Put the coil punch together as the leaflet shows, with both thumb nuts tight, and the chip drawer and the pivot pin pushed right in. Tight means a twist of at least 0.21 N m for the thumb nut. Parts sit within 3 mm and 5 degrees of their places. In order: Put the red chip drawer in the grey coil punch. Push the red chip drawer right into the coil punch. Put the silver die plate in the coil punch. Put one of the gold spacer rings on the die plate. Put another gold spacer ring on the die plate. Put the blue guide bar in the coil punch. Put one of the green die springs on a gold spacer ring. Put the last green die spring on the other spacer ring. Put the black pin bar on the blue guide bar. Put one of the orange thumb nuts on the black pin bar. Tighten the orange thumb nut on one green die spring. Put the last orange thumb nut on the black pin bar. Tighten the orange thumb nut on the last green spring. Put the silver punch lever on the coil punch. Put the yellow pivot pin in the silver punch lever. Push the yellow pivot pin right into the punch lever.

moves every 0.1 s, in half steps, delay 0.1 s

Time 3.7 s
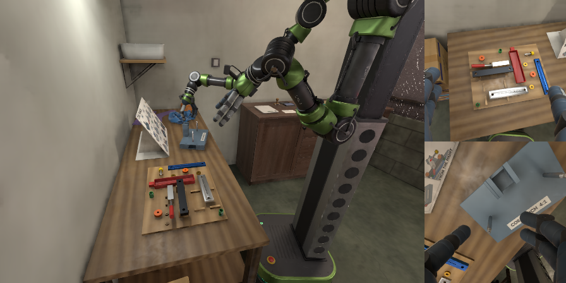C527 R464607538500600500563500577060t500461645i512538646m488538646e559545530 L507552399436577500500500600126t500575645i512426647m488426647e607563402

L503498503 B500478544
B500474553
B500470560
B501467567
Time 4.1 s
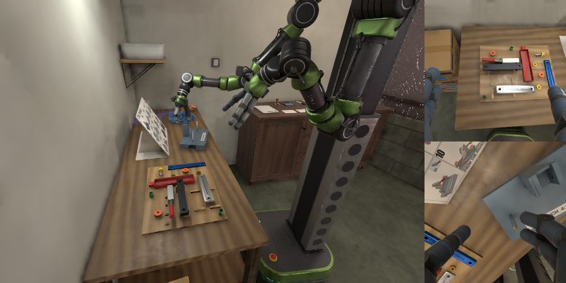C527 R454607523500600500551500586060t500461645i512538646m488538646e549545528 L518552392437577490485500599126t500575645i512426647m488426647e615563410

B501465573
B502463577
B502461580
B502460582
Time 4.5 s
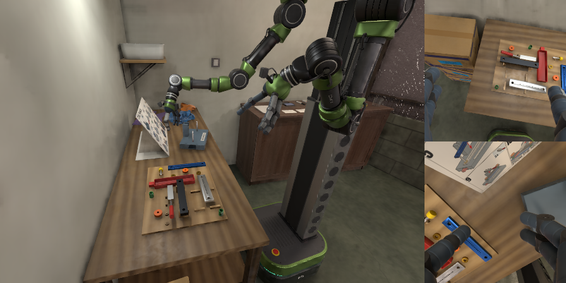C527 R443607497500600500531500595060t500461645i512538646m488538646e534545523 L534552383441577476463500593126t500575645i512426647m488426647e626563423

B501460582
B501461581
B502462579
B502464576
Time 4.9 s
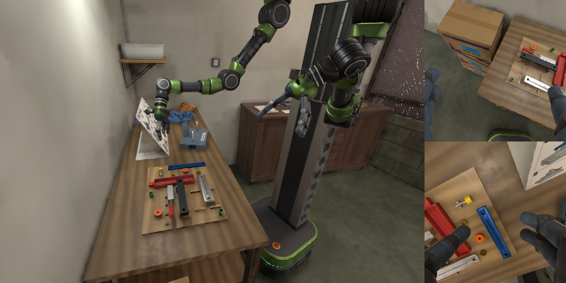C527 R438607468500600500507500600060t500461645i512538646m488538646e520545515 L554552379448577463442500582126t500575645i512426647m488426647e633563439

B501466571
B500468565
B500472558
B501476551
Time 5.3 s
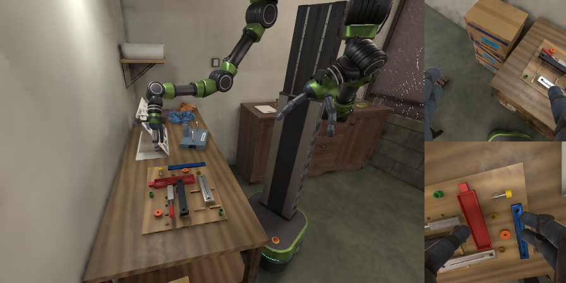C527 R440608443500600500487500599060t500461645i512538646m488538646e511545505 L570552379456577454427500569126t500575645i512426647m488426647e637563453

B500480542
B500484532
B500489522
B500494512
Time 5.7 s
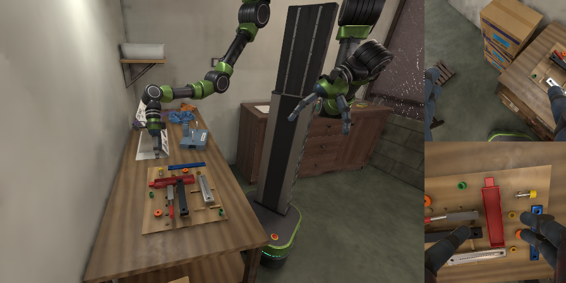C527 R442608431500600500477500597060t500461645i512538646m488538646e507545500 L578552380461577449421500561126t500575645i512426647m488426647e637563460

hold
hold
hold
hold
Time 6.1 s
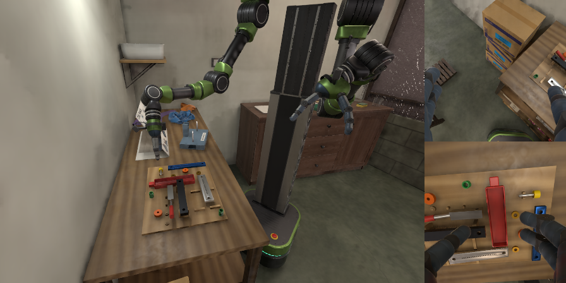C527 R443608430500600500477500597060t500461645i512538646m488538646e507545499 L579552380462577449420500560126t500575645i512426647m488426647e637563461

hold
hold
R501502501 L500502503
R501512501e497512497 L501514501e500514497
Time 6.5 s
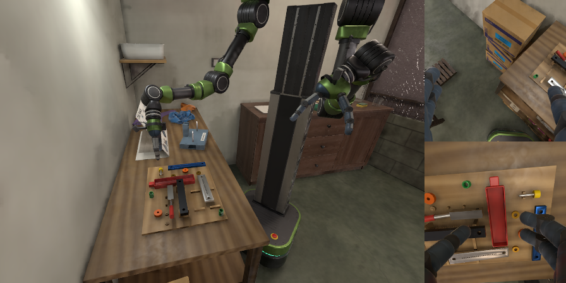C527 R442608430500600500477500597060t500461645i512538646m488538646e507545499 L579552380462577449420500560126t500575645i512426647m488426647e637563461

R501530501e497530497 L503530503e500532497
R501548501e497546497 L504550501e499548499
R501564501e497554497 L503564500e501556504
R501566501e497556497 L501568501e501558504
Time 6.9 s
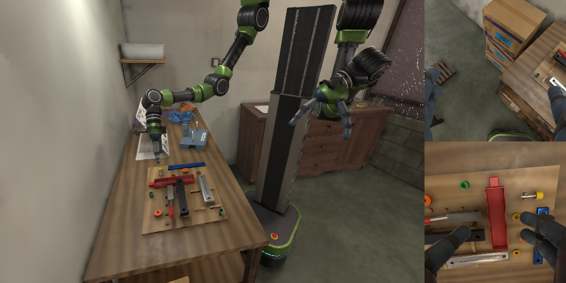C527 R442614430500600500477500597060t500461645i512538646m488538646e507551499 L579558380462577449420500560126t500575645i512426647m488426647e637569461

R501566501e497556497 L501566501e501558504
R501558501e499556499 L501558501e500558500
R501556501e499556499 L501556501e499558499
R501554501e499556499 L501556501e500558497
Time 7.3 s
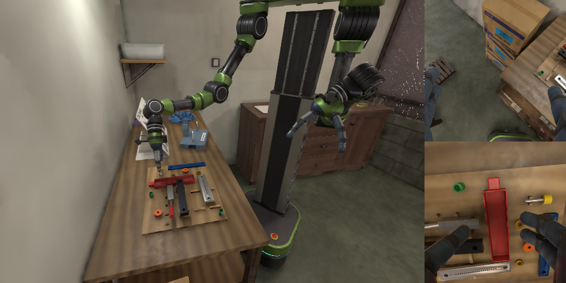C527 R442624430500600500477500597060t500461645i512538646m488538646e507560499 L579568380462577449420500560126t500575645i512426647m488426647e638578462

R501554501e499556499 L501556501e499558496
R501550501e499556499 L501550501e498558493
R501538501e499552499 L501538501e496552487
hold
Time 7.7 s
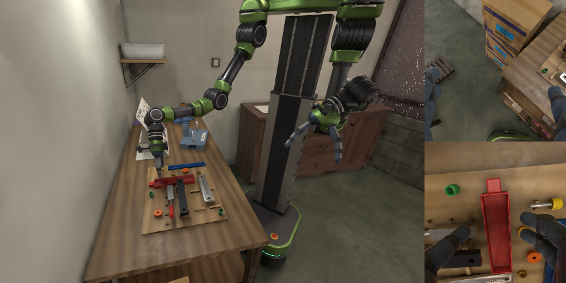C527 R442632430500600500477500597060t500461645i512538646m488538646e507569499 L579577380462577449420500560126t500575645i512426647m488426647e637587462

hold
hold
hold
R503526503
R500550503
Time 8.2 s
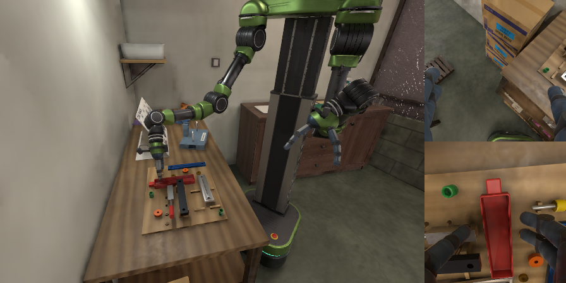C527 R442634430500600500477500597060t500461645i512538646m488538646e507571499 L579578380462577449420500560126t500575645i512426647m488426647e637589461

R500566503
R499566501
R500558503
R500550503
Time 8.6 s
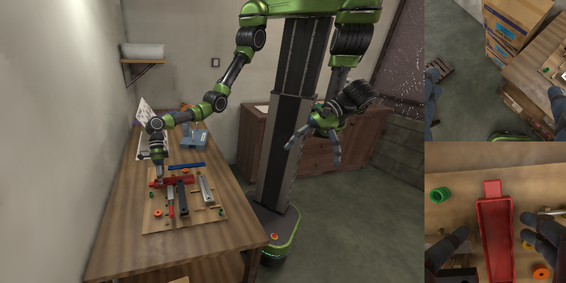C527 R442643430501600500477500597060t500461645i512538646m488538646e505569498 L579578380462577449420500560126t500575645i512426647m488426647e637590461

R501534504
hold
hold
hold
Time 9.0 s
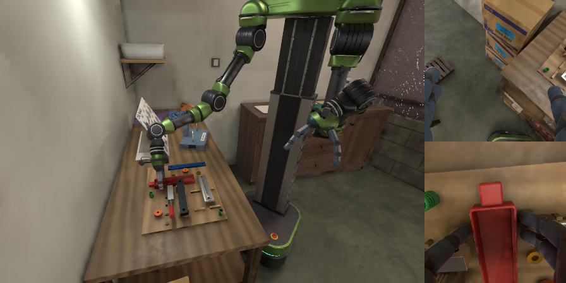C527 R442649430500600500477500597060t500461645i512538646m488538646e504568497 L579578380462577449420500560126t500575645i512426647m488426647e637590461

hold
Rt500504500i500496500m500496500
Rt500505500i500495500m500495500
hold
Rt500505500i500495500m500495500
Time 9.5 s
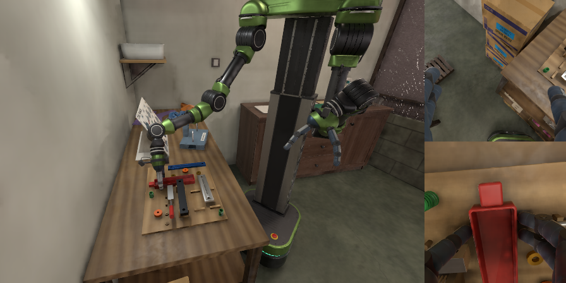C527 R442649430500600500477500597052t500465645i512534646m488534646e504568498 L579578380462577449420500560126t500575645i512426647m488426647e637590461

Rt500505500i500495500m500495500
Ri500495500m500495500
Rt500501500i500499500m500499500
Rt500513497i500491498m500491498
Rt500525492i500481495m500481495
Rt500533487i500474492m500474492
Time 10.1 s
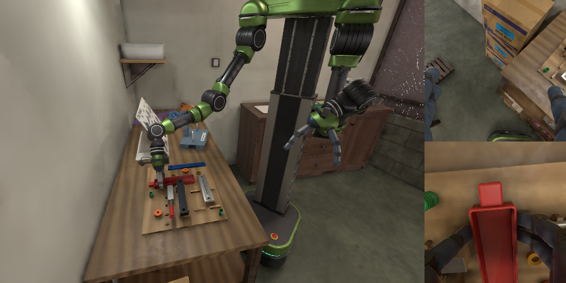C527 R442649430500600500477500597045t500469645i512531646m488531646e504568498 L579578380462577449420500560126t500575645i512426647m488426647e637590461

R503494500
R501482501t500531488i500473492m500473492
R503464503
R504446507499494501500m500472491
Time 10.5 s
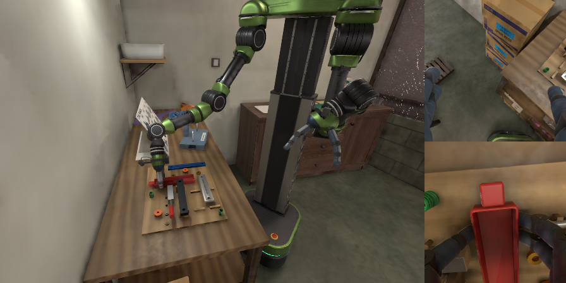C527 R442648430500600500477500597043t500471644i512531646m488531646e505569498 L579578380462577449420500560126t500575645i512426647m488426647e637590461

R510438515500488500500
R517446531500476500500
R526460545500466500500
R531474555500458500500
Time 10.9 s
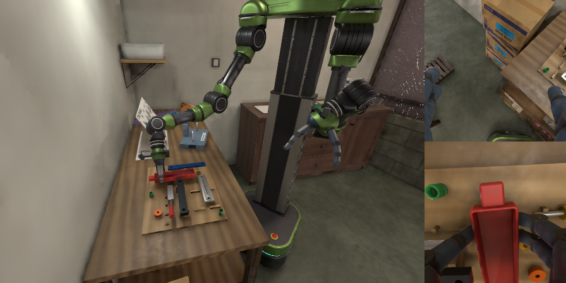C527 R443639433500600500469500595043t500470644i512531646m488531646e508573501 L579578380462577449420500560126t500575645i512426647m488426647e637590461

R533480557501454499500
R534484560501452499500
R534484560501452499500
R534484560501452499500
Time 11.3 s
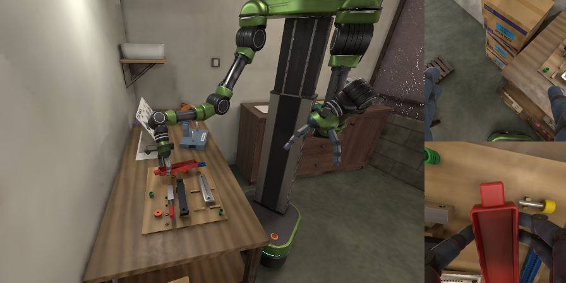C527 R448637441500600500447500585043t500470644i512531646m488531646e511576506 L579578380462577449420500560126t500575645i512426647m488426647e637590461

R533484557501454499500
R529486550501460499500
R523488542501468499500
R516492527501480499500
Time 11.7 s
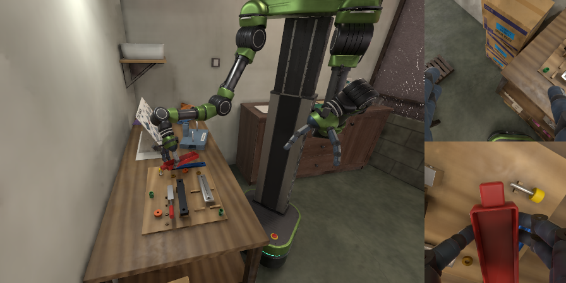C527 R453634450500600500429500570043t500470644i512531646m488531646e514578509 L579578380462577449420500560126t500575645i512426647m488426647e637590461

hold
hold
hold
hold
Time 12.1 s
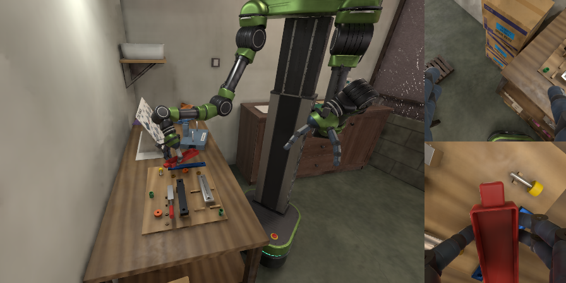C527 R454634452500600501424500565043t500470644i512531646m488531646e514579510 L579578380462577449420500560126t500575645i512426647m488426647e637590461

R501496501
R501490501e499492499 L503492503e499494499
R501476501e499478499 L503478503e499480499
R501460501e499462499 L503460503e500462497
R501442501e499450499 L503444500e498450493
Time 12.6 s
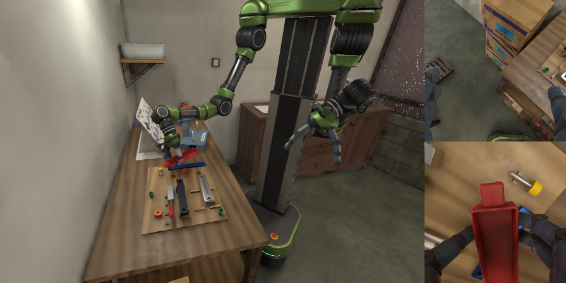C527 R454632452500600501424500565043t500470644i512531646m488531646e514576510 L579576380462577449420500560126t500575645i512426647m488426647e637587461

R501432501e499444499 L503432500e497444489
R501432501e499442499 L501434501e497442492
R501436501e499442499 L501438501e497442494
R501440501e499442499 L501442501e499442499
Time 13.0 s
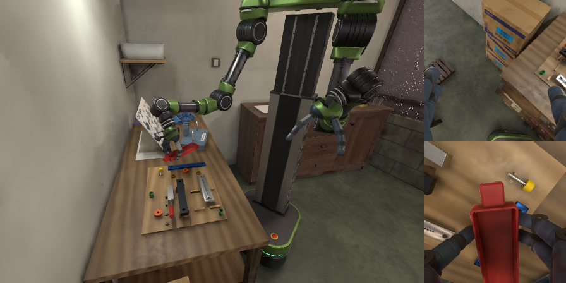C527 R454622452500600500424500565043t500470644i512531646m488531646e514568510 L579566380462577449420500560126t500575645i512426647m488426647e637579460

R501440501e499442499 L501440501e500442497
R501440501e499442499 L501440501e500442497
R503440500e499442499 L503440503e500442497
R504442501e499442499 L503442503e499442499
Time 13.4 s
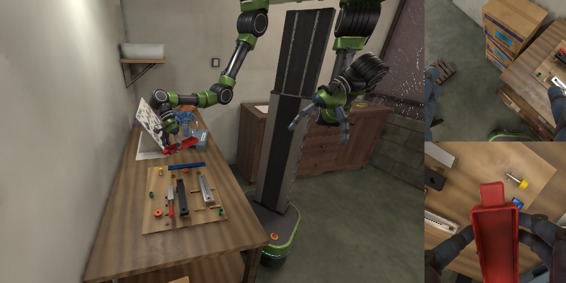C527 R454613452500600501424500565043t500470644i512531646m488531646e514559510 L579557380462577449420500560126t500575645i512426647m488426647e637570459

R504444501e499442499 L503444503e500442500
R503452503e499442499 L503452500e503442506
R501464501e499452499 L503466500e503454508
R501480501
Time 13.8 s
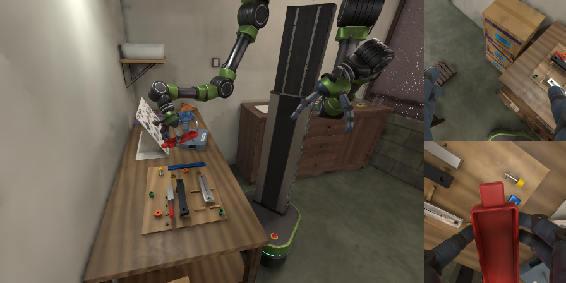C527 R454605452500600501424500565043t500470644i512531646m488531646e514550510 L579549380462577449420500560126t500575645i512426647m488426647e637561460

Rt500530489i500472491
hold
hold
R507516513500490500500
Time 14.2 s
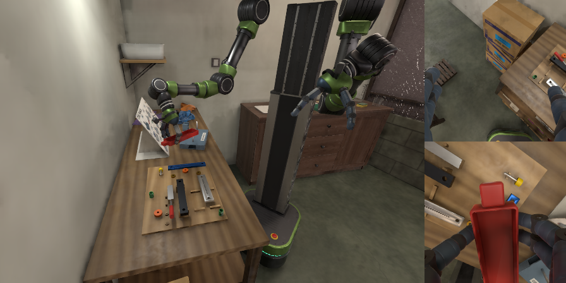C527 R454604452500600501424500565043t500470644i512531646m488531646e514549510 L579548380462577449420500560126t500575645i512426647m488426647e637560461

R513536524500480500500
R522560538500470500500
R525576546500464500500
R529586553500460500500
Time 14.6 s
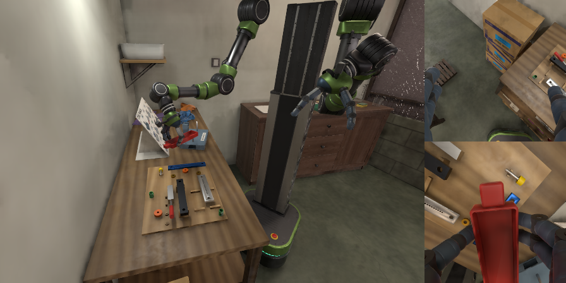C527 R457611457500600501416500555043t500470644i512531646m488531646e515550511 L579548380462577449420500560126t500575645i512426647m488426647e637559461

R529592556500456500500
R531594557500454500500
R531596557500454500500
R531594557500454500500
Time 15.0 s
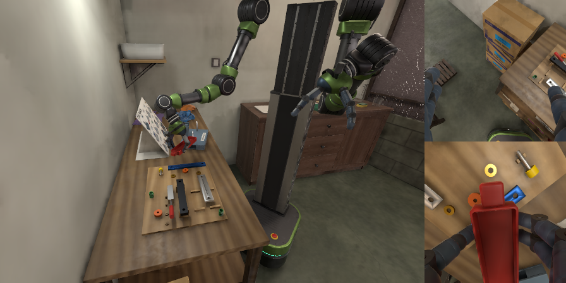C527 R461626465500600500406500534043t500470644i512531646m488531646e517551514 L579548380462577449420500560126t500575645i512426647m488426647e637559461

R531590555500456500500
R528580549500462500500
R522566541501468501500
R515542528501478501500
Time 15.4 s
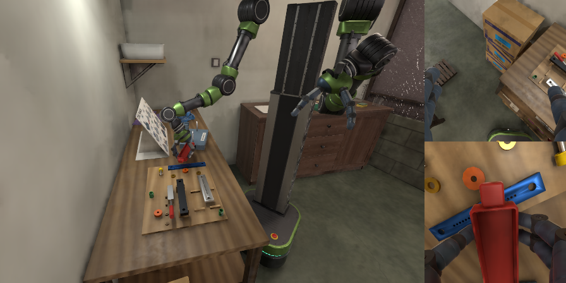C527 R465640473500600500401500512043t500470644i512531646m488531646e517551515 L579548380462577449420500560126t500575645i512426647m488426647e637559461

R510522515
hold
hold
hold
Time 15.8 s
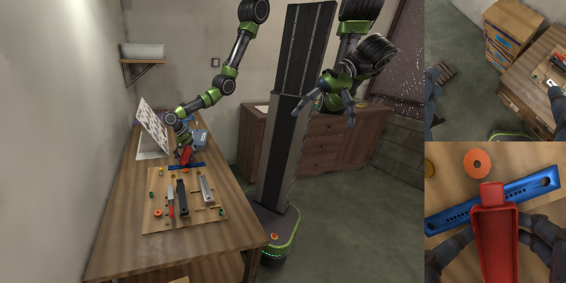C527 R466643475499600500400499507043t500470644i512531646m488531646e517551515 L579548380462577449420500560126t500575645i512426647m488426647e637559461

R501498501
R500496503500502500500
R497492506493506502500
R493486510483510503500
R490480513476514505500
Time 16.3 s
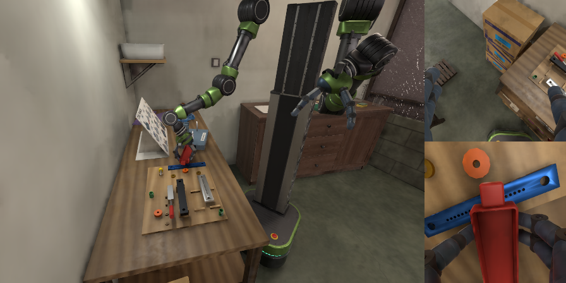C527 R465642475499600497400499509043t500470644i512531646m488531646e519552516 L579548380462577449420500560126t500575645i512426647m488426647e637559461

R489476517472518506500
R486474517470520508500
R486474517468522508500
R486476517470520508500
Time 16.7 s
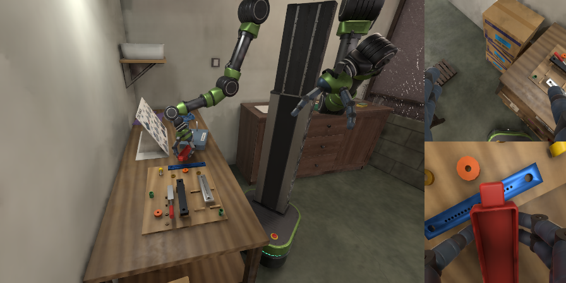C527 R463639477494598482402498520043t500470644i512531646m488531646e524555522 L579548380462577449420500560126t500575645i512426647m488426647e637559461

R489480517475518506500
R493486518482512505500
R500492520
R502496521
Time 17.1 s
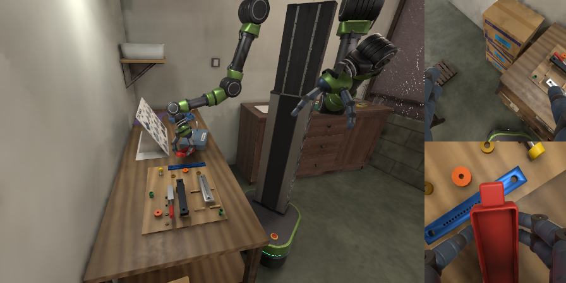C527 R461636480490595472404498527043t500470644i512531646m488531646e528557526 L579548380462577449420500560126t500575645i512426647m488426647e637559461

R505498521
R503498520
R500496517
R497494511
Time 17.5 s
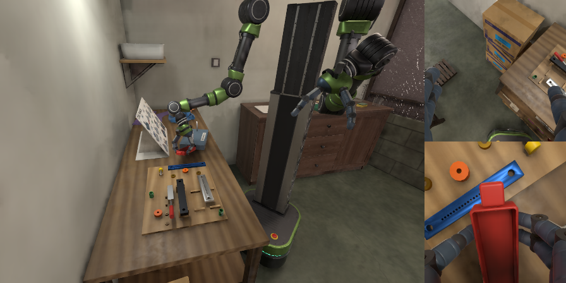C527 R462636483490595471404498528043t500470644i512531646m488531646e529557527 L579548380462577449420500560126t500575645i512426647m488426647e637559461

R499496507503500500500
R501508501511496497500
R508524497523490494500
R520540500532482492500
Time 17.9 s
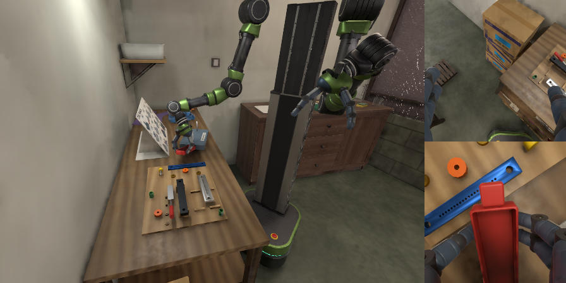C527 R462637483491596475403498526043t500470644i512531646m488531646e528556526 L579548380462577449420500560126t500575645i512426647m488426647e637559461

R528546502538478492500 L501500501
R526536505530482495500
hold
hold
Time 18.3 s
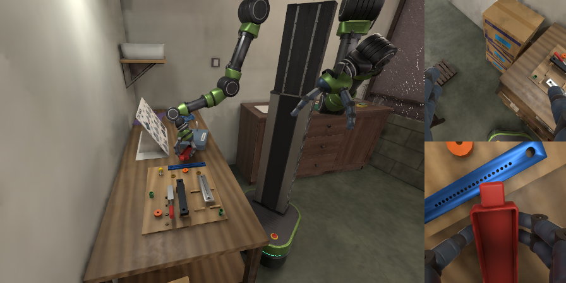C527 R465644484496599490401498517043t500470644i512531646m488531646e524555522 L579548380462577449420500560126t500575645i512426647m488426647e637559461

hold
hold
hold
hold
hold
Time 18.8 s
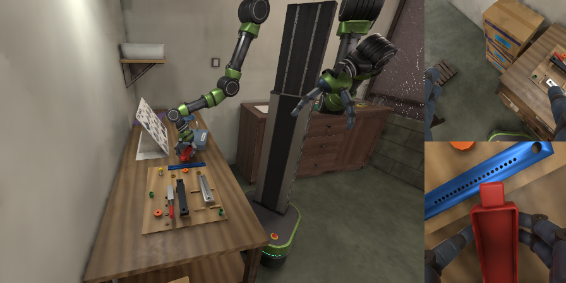C527 R465644484497600491401498516043t500470644i512531646m488531646e524555522 L579548380462577449420500560126t500575645i512426647m488426647e637559461

R500498500
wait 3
R509506508506494500500
R514514517510492498500
R520520531513490498500
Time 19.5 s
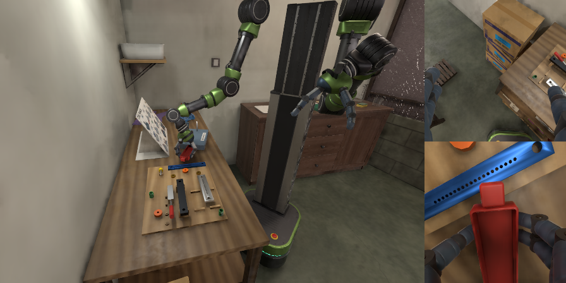C527 R466645485497600493401498514043t500470644i512531646m488531646e524555522 L579548380462577449420500560126t500575645i512426647m488426647e637559461

R521518545513490498500
R518514565510492498500
R517508583507496498500
R514504595506498500500
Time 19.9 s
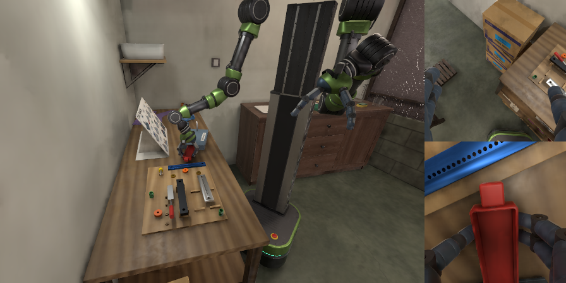C527 R469648493498600499400498510043t500470644i512531646m488531646e526556524 L579548380462577449420500560126t500575645i512426647m488426647e637559461

R514502600506500500500
R513502599
R511502589
R508500564
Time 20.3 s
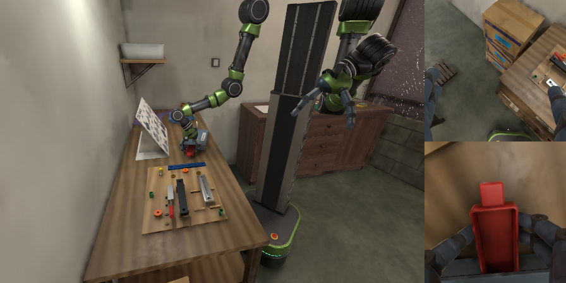C527 R470648508498600500400498510043t500470644i512531646m488531646e531557529 L579548380462577449420500560126t500575645i512426647m488426647e637559461

Rt500529490m500472490
R503498514503500500500
hold
hold
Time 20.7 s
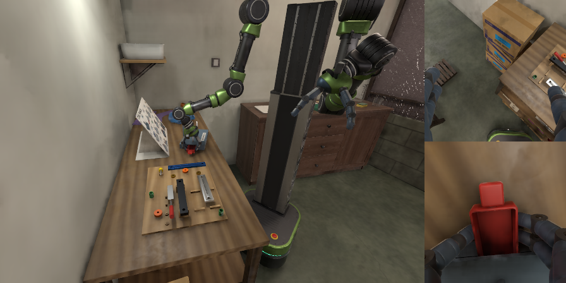C527 R471648513498600501400498510043t500470644i512530646m488530646e532558530 L579548380462577449420500560126t500575645i512426647m488426647e637559461

hold
Rt500523493i500479494m500479494
Rt500508499i500493499m500493499
Rt500499500i500501500m500501500
Rt500498500i500502500m500502500
Rt500497500i500503500m500503500
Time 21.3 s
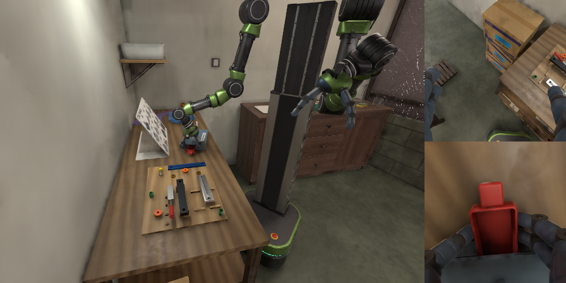C527 R471648513498600502400498510047t500468645i512532646m488532647e532558530 L579548380462577449420500560126t500575645i512426647m488426647e637559461

Rt500497500i500504500m500504500
Rt500494500i500506500m500506500
R501500501m500505500
Ri500503500m500503500
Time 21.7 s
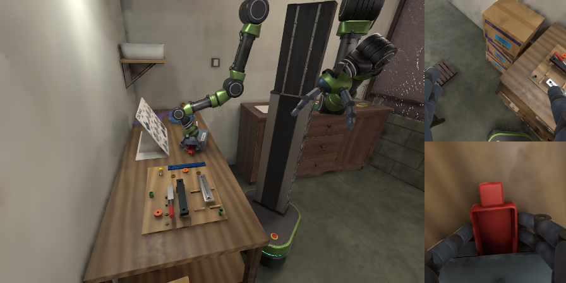C527 R471648512498600502400498510056t500463645i512537646m488537647e532558530 L579548380462577449420500560126t500575645i512426647m488426647e637559461

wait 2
Rt500499501
R501498496
R500498475
R496496446
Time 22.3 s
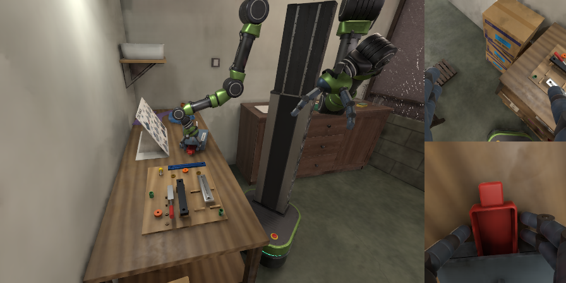C527 R471648512498600502400498510061t500460646i512538646m488538646e532558529 L579548380462577449420500560126t500575645i512426647m488426647e637559461

R492496417
R487496401
R466496417
R447498449
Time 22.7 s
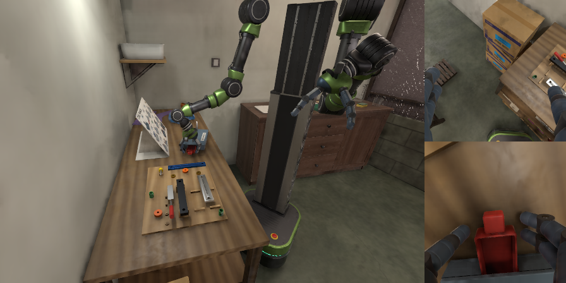C527 R469648500498600502400498510061t500460646i512538646m488538646e526556525 L579548380462577449420500560126t500575645i512426647m488426647e637559461

R443498495
R454498530
R474498561
R491498575
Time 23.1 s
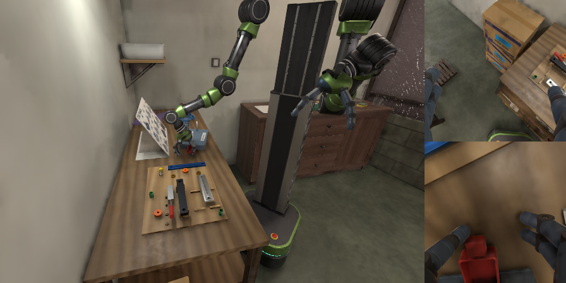C527 R461648498498600502400498510061t500460646i512538646m488538646e518553523 L579548380462577449420500560126t500575645i512426647m488426647e637559461

R504498573
R507498562
R506498545500500500500
R505500535
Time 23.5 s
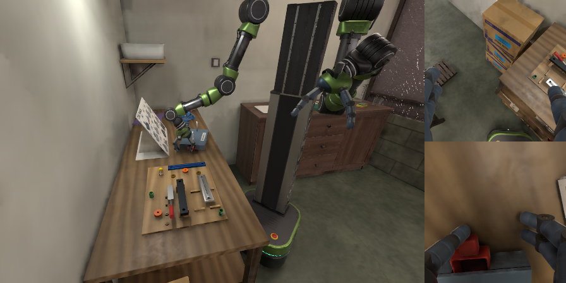C527 R461648509498600501401498510061t500460646i512538646m488538646e520554527 L579548380462577449420500560126t500575645i512426647m488426647e637559461

R503500523
hold
R503498506
hold
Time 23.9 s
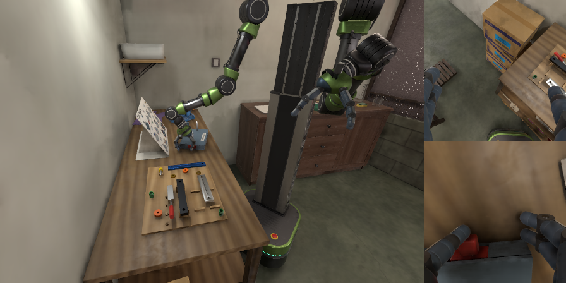C527 R461648512498600501400498510061t500460646i512538646m488538646e521554528 L579548380462577449420500560126t500575645i512426647m488426647e637559461

hold
hold
R501498504
R502498507t500501499
hold
